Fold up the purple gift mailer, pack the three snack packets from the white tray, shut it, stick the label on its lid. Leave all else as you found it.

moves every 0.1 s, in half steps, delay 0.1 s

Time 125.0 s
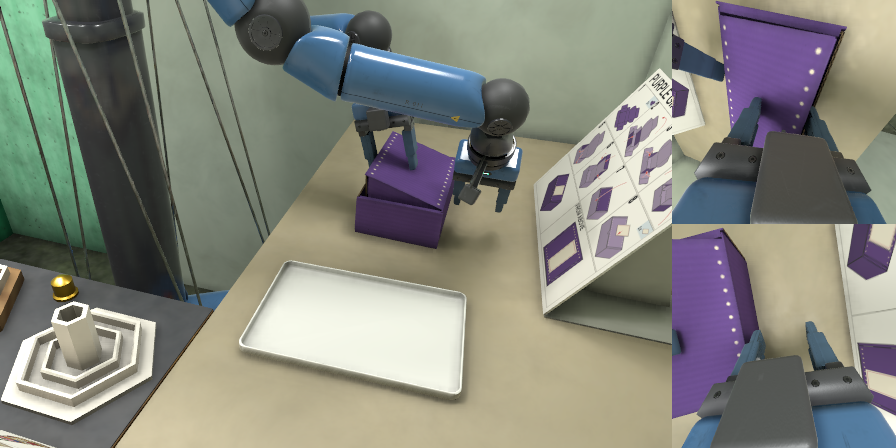C533 R567608440515588545595500468060e481534421 L530601456526596491409528530063e463552521

L494530502504500507500
L496534501
L497538503
L495536504
L491534505
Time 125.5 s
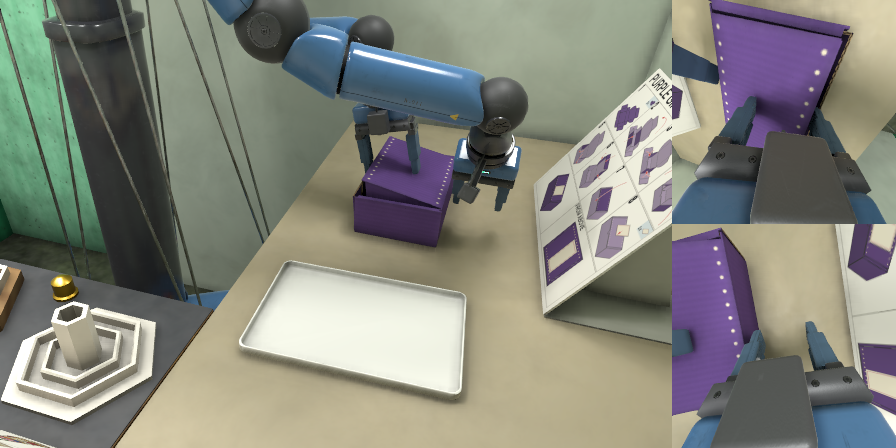C533 R566608440515588545595500468060e481534421 L530603456524597492408525530076e464551520

hold
hold
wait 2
L493524504
L497514503500500500500
L499504503
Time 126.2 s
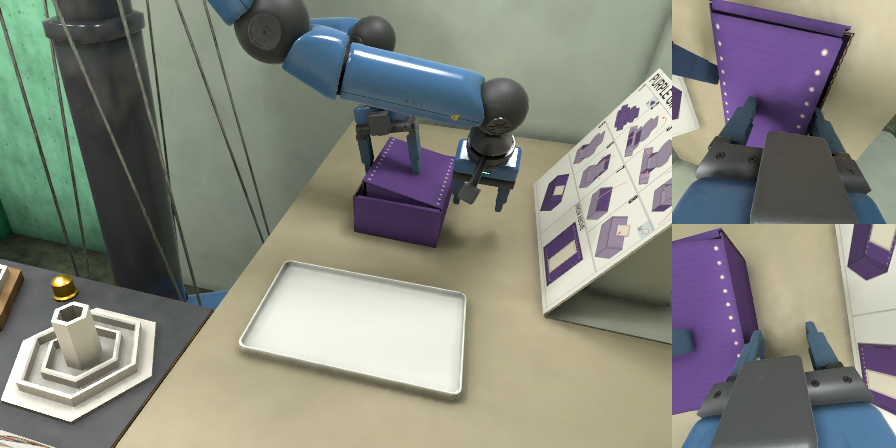C533 R566608440515588545595500468060e481534421 L531603456523597492408525530077e464551520

L499496503501500502500
L498492501503502508500
L500492500504502513500
L498492501508502516500
L498494501508504516500
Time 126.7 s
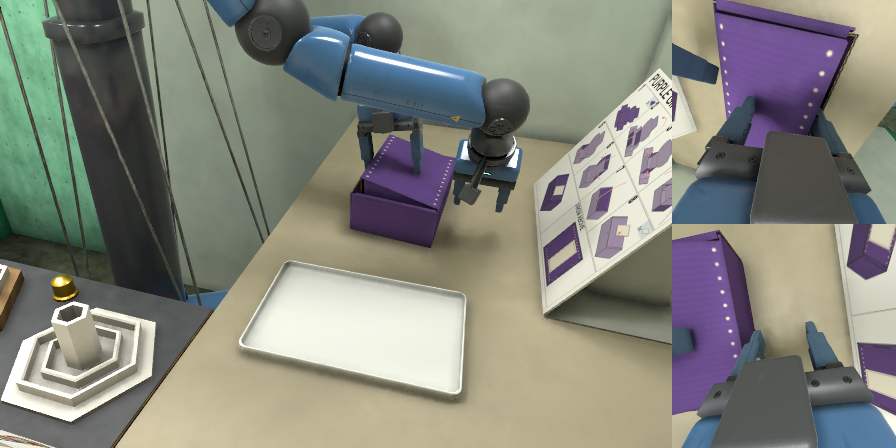C533 R567608440515588545595500468060e481534421 L531602456516599494407517532080e468551517

L498496501504502511500
hold
hold
hold
L498502501
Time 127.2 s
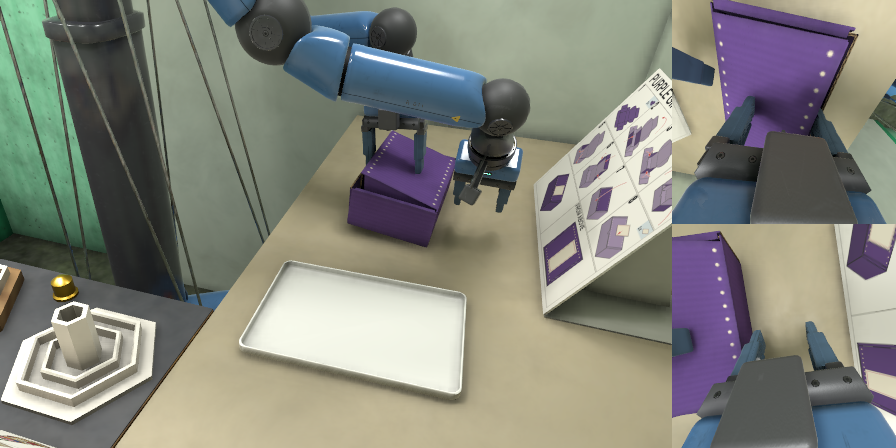C533 R567608440515588545595500468060e481534421 L531601456510599496406511533080e469550516

hold
hold
hold
L498504501503500509500
L497506503505502515500
L493508504506502517500
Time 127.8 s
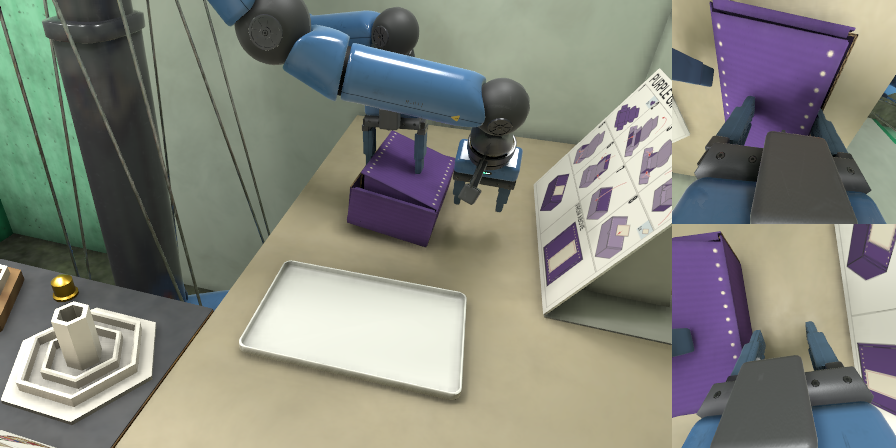C533 R567608440515588545595500468060e481534421 L531601456508600497406508534080e470550515

L493510504508502516500
L493510504508502516500
L492510507506502519500
L492512507507502521500
L491512505506502519500
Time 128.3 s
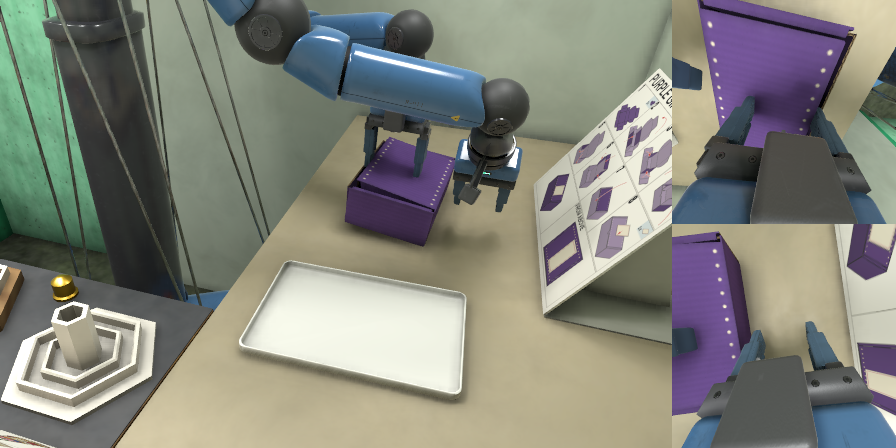C533 R567608440515588545595500468060e481534421 L530602457496600501406496535081e475548511

L491512505506500517500
hold
hold
hold
hold
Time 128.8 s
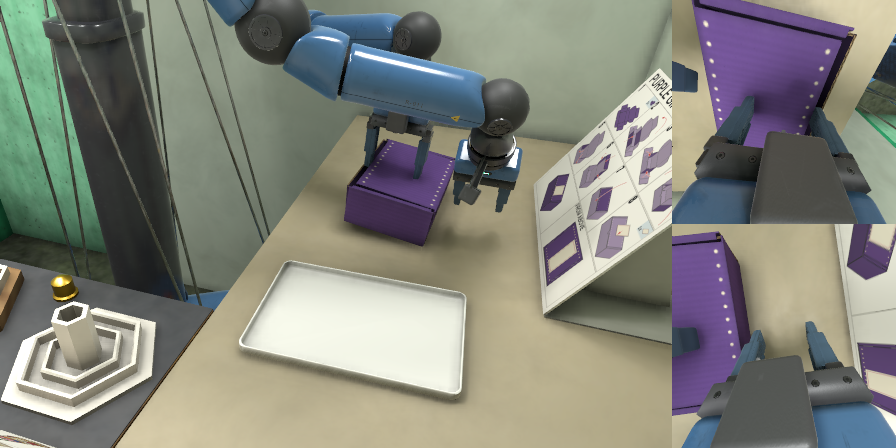C533 R567608440515588545595500468060e481534421 L530602457493600502407493535082e476548510

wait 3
L484512508500502500460
L474512511497502492460
L472510511496502489460
L476506510495502485500
L479502507494502481500
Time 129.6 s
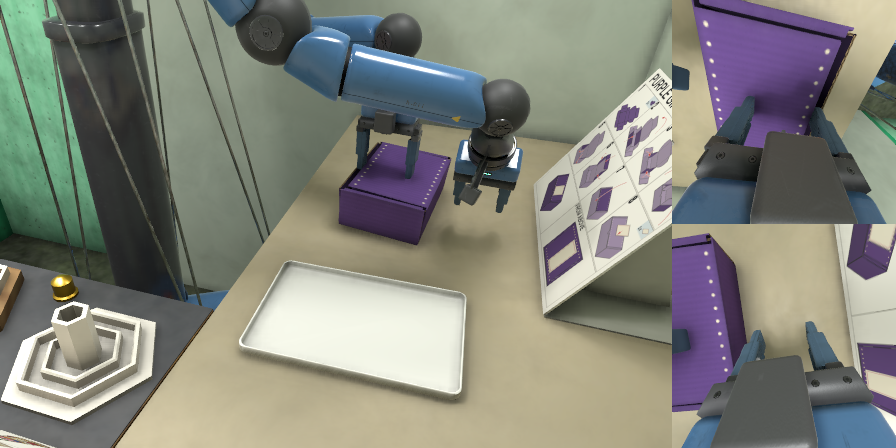C533 R567608440515588545595500468060e481534421 L526604458501600499407501537080e470550516

L483500506492502484461
L489500504494502489500
L498500501499502498500
L502500499504500507500
L500500500507500515500
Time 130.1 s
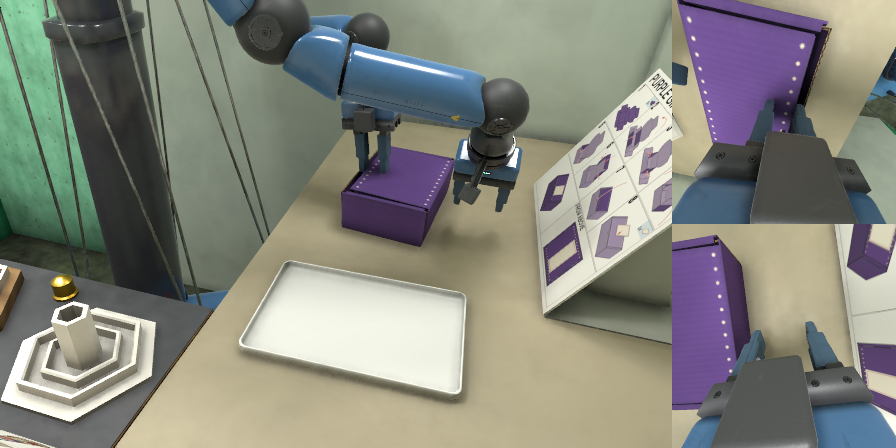C533 R567608440515588545595500468060e481534421 L522604460512599495408513538030e462552522

L500500500506500519500
L500498500507500521500
L500498500509500520500
L500498500508500518500
L500500500508500518500
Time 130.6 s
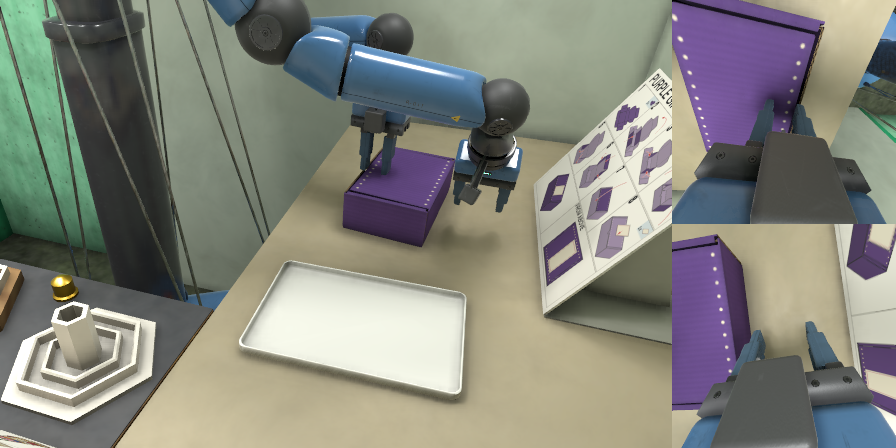C533 R567608440515588545595500468060e481534421 L522604460496600501408496538030e469550516

L500500500508500518500
hold
hold
L500500500500500500500
hold
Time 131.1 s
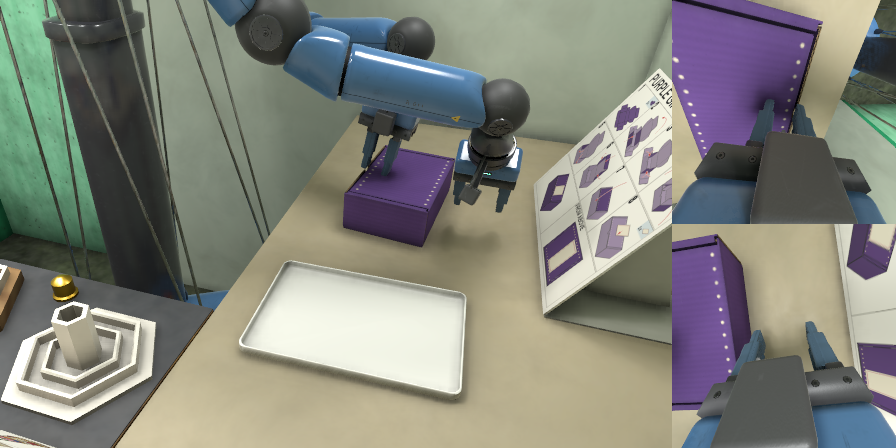C533 R567608440515588545595500468060e481534421 L522603460484599507409483538030e474548511

R500496500500500500474 L500496500500500500470
R502474499 L500476500
R503448497 L500456500
R497420492 L498458501497498497500
R490406482499500498500 L498470501494498494500
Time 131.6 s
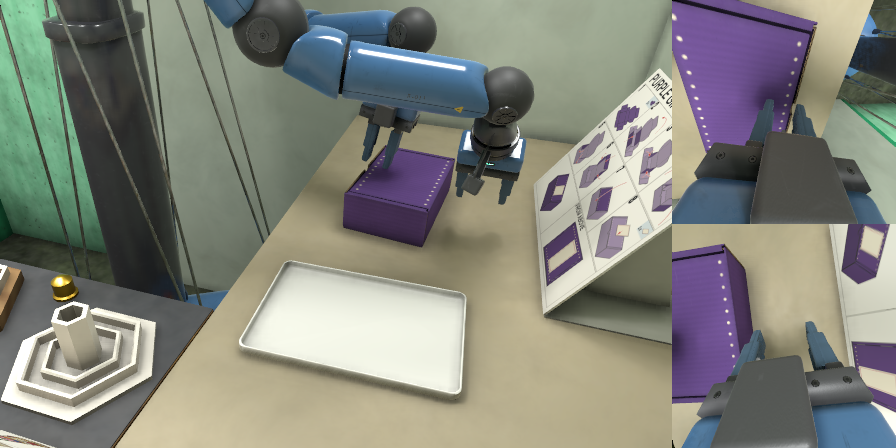C533 R567602439515588545595500468060e480535421 L523598460484599506409483538030e475548511

R477432449493502492500 L498476501491500492500
R467466412486506484500 L500476500491500492500
R461486395485506480500 L499478498494500494500
R462492390485506480500 L499478498494500494500
R462496390485508480500 L501478497494498494500
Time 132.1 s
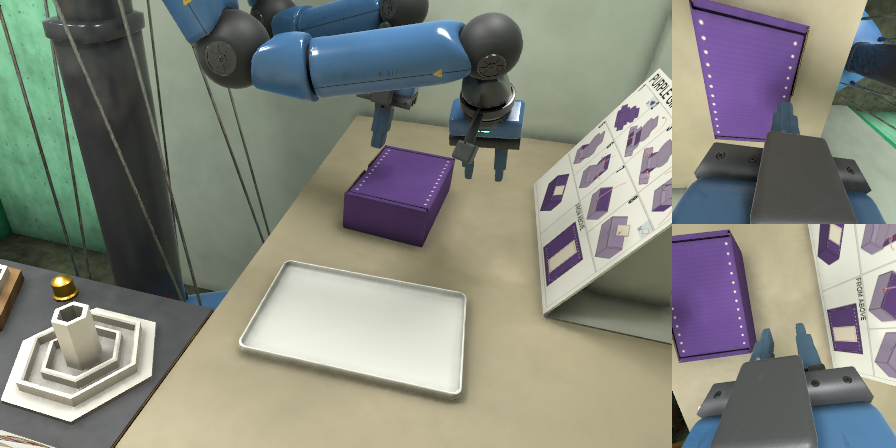C533 R560587422527589536593486465034e467543417 L522591460491600499408492538000e472550514

R462496390485508480500 L506480498494498494500
R462494392483508480500 L509482497494500496500
R462494392482508478500 L513484494495500497500
R462496390482506478500 L516486491
R462494390483508480500 L520490489497500499500
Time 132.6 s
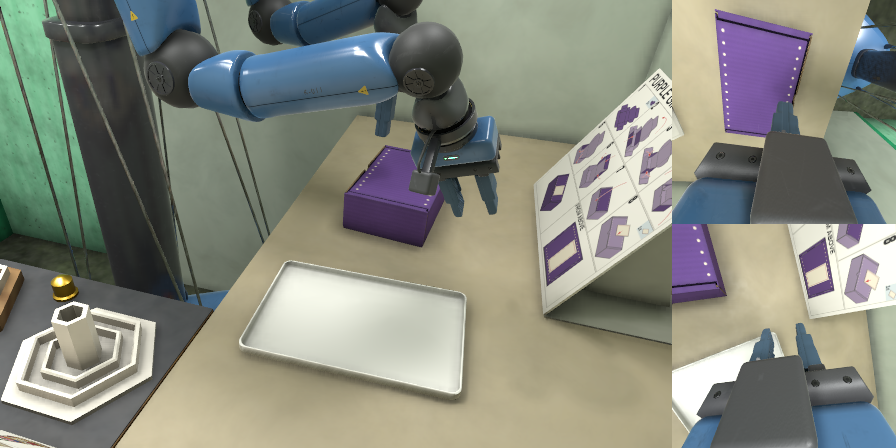C533 R548585389548586518584461463034e449549414 L525585458496600493407499537000e472549514

R462494390485508480500 L522494489498500501500
R462494392485508480500 L522494489499500503500
R464494392483508480500 L520496489499502503500
R462494392483508480500 L522496489499502503500
R460494393483508480500 L522498489499500503500
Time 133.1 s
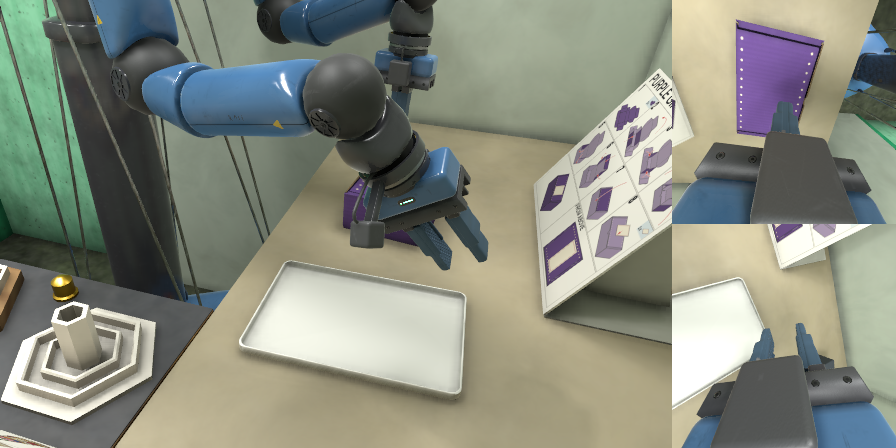C533 R538583358565576502572440465034e442550411 L530584455494599492408498538000e477548511

R462494392482508478500 L522496489496500501500
R462494390482508478500 L522496489495500497500
R462494390485508480500 L522496489492500494500
R464498392485508480500 L520498489492500494500
R469510399483508480500 L522498489492500494500
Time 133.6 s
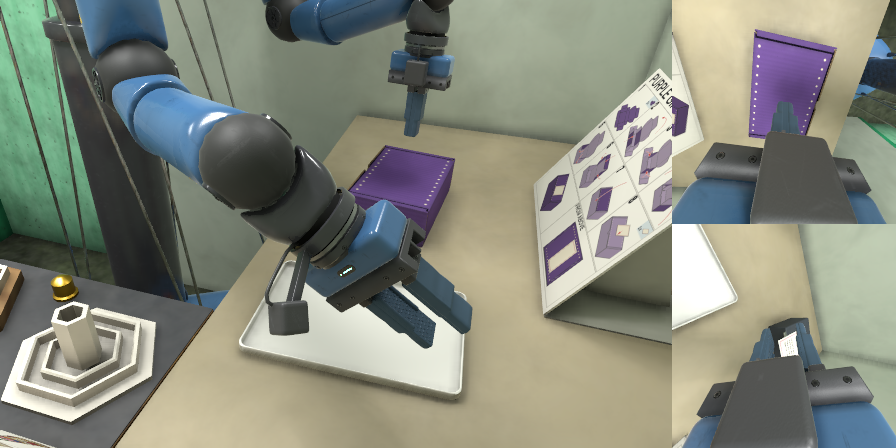C533 R528582331577562488557423470034e440549406 L536583452495599487408500538000e480546509

R484544421487506485500 L522496489490498495500
R502576449494504494500 L522496491490498495500
R513578475 L522496491492500494500
R514564491 L520498489492500494500
R508538499 L513498494
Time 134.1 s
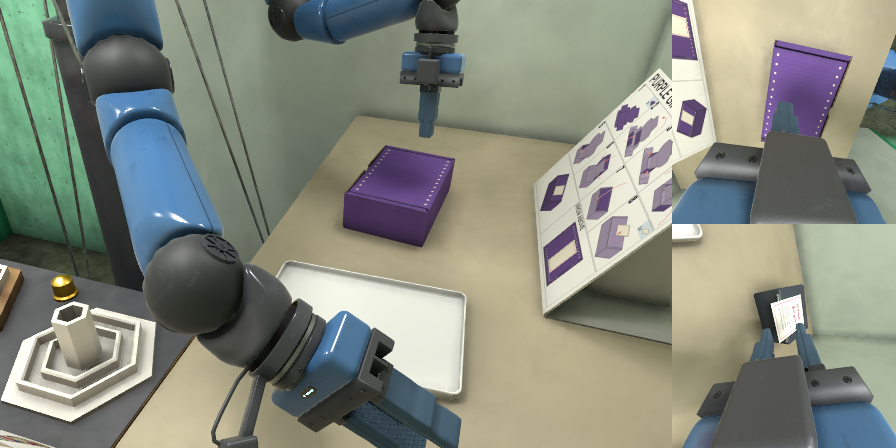C533 R525597312583552479547415476034e443545393 L543582449501598478408509537000e482546509

hold
R499500503500500500500
hold
R501500502
hold
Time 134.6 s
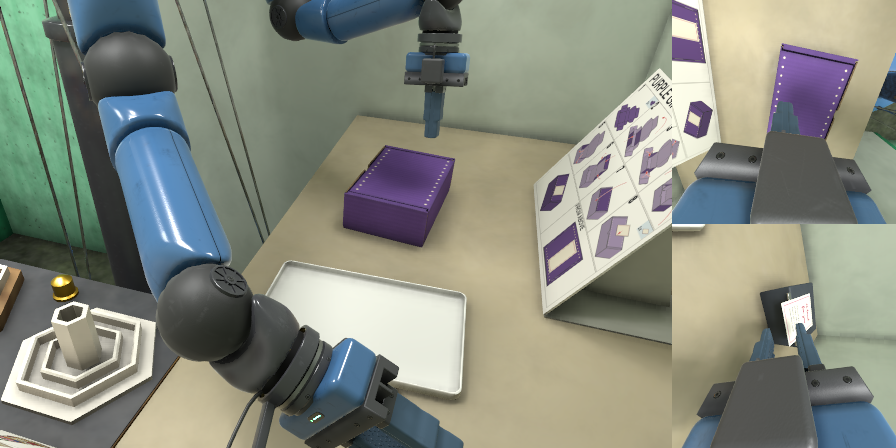C533 R526600312583552479547415476034e444544392 L544582448501597477408510537000e482546509

hold
hold
L498498501
hold
hold
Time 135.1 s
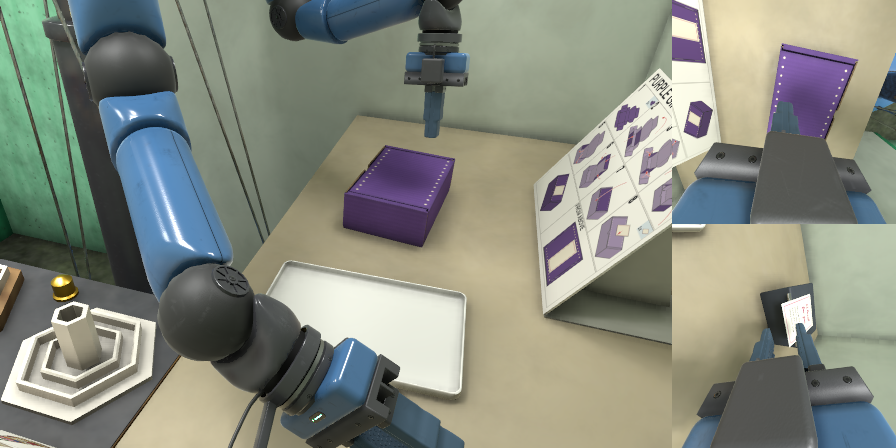C533 R526600312583552479547415476034e444544392 L543582448501597477408510537000e482546509

hold
R510508492
R520516485
R528512482
R528506484
R523498488
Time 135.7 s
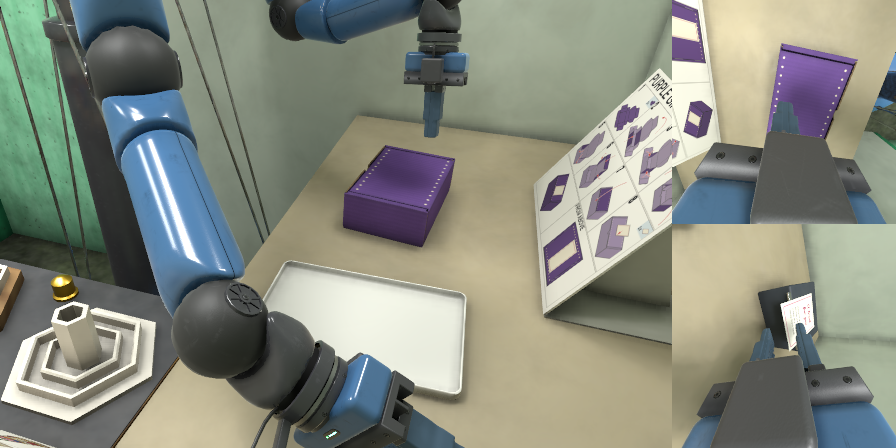C533 R531603309583552479547415476034e448540386 L544582448501597477408510537000e482546509

R516494492
R513492494
R511492494
R505494496
hold
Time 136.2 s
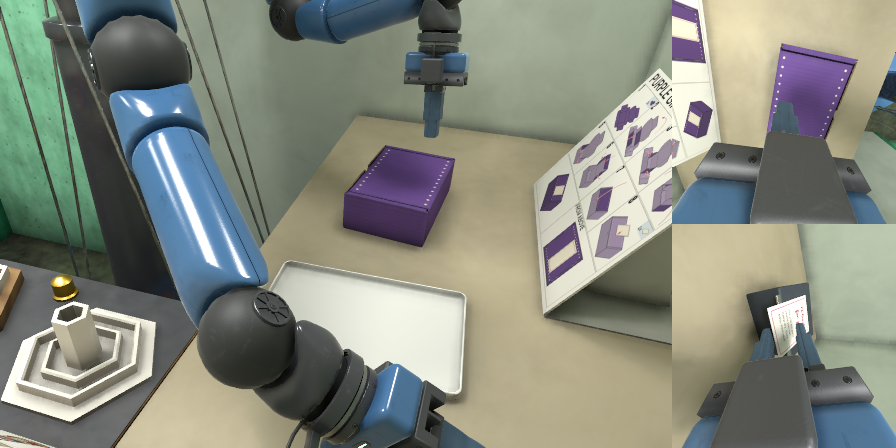C533 R535601307583552479547415476034e451538383 L543582448501597477408510537000e482546509

hold
hold
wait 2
R499498503
hold
hold
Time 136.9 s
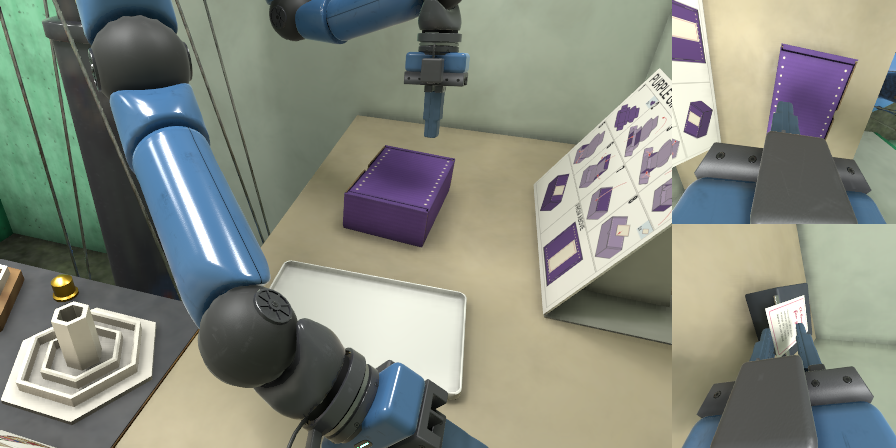C533 R535601307583552479547415475034e451538383 L544582448501597477408510537000e482546509

hold
R500498500500500500466
hold
hold
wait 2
R507502496
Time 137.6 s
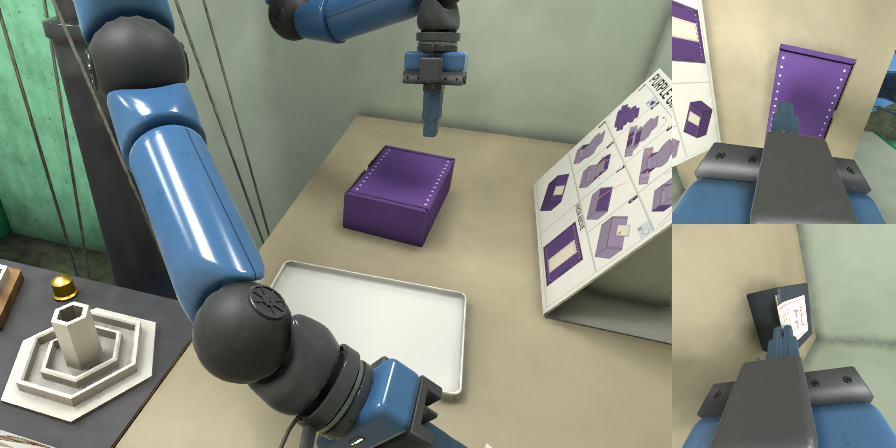C533 R534600307583552479547415476000e450538384 L543581449502597477408510537000e482546509

R502506499
R496496501
R491484505
R488476508
R482470510
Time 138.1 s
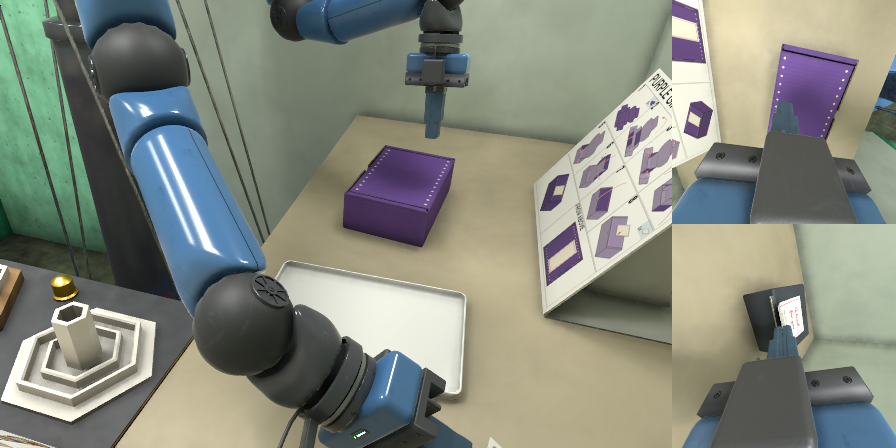C533 R533597308583552479547415475000e448541387 L544582448501597477408510537000e482546509

R477464512
R475460513
R477462512
R477444514
R472410518
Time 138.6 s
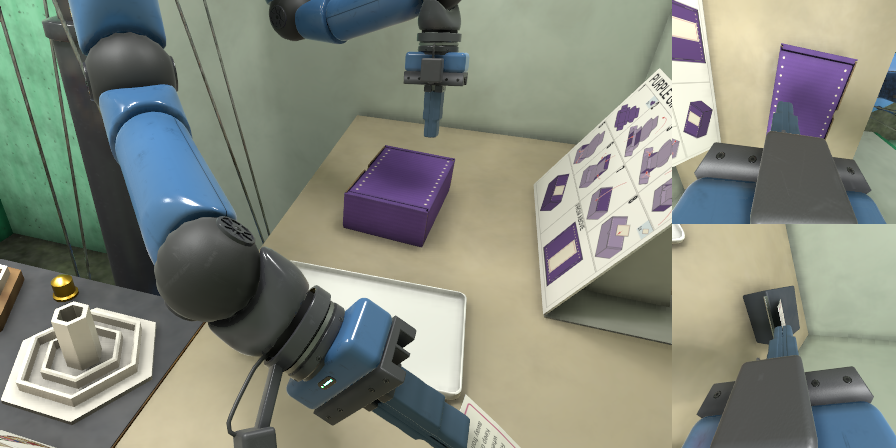C533 R526585311583552479547415475000e442546395 L544582448501597477408510537000e482546509

R476406542501500502500
R486430578504498505500
R495458607506498511500
R502480620506498513500 L500500500
R508494626506496513500
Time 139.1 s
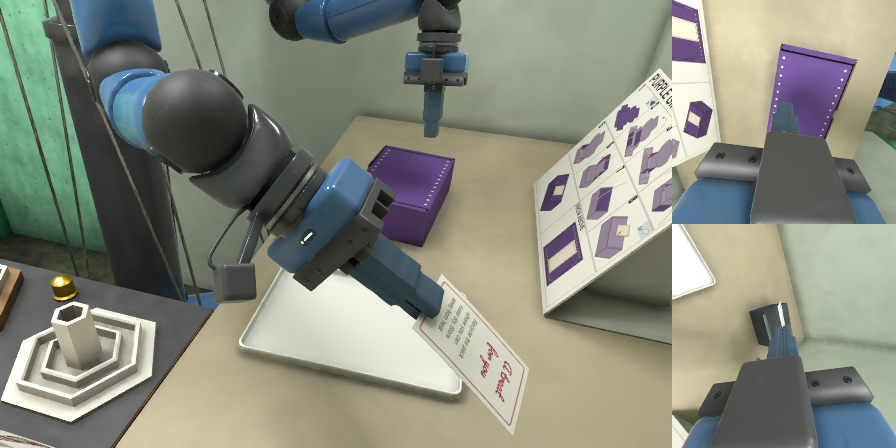C533 R522569330579558481553419473000e437550407 L543582448501597477408510537000e482546509

R508498626506496513500
R506496627508496512500
R506496627508496512500
R506498627506496513500
R506498627506496513500
